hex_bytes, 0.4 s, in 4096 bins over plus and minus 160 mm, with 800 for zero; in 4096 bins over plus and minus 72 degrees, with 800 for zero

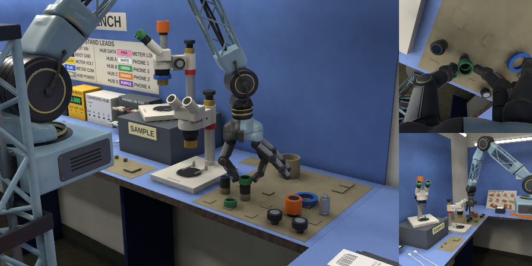R 125 521 1301, 5 100 0, 98 -5 -18, 34, tips 0 -29 176, 30 122 159, 0 28 178, -30 122 159. Base. Camera 599, 0 29 96, 100 2 0

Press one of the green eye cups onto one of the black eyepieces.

8037F682D800800800CD9800800800800800800800800800800800800800800800
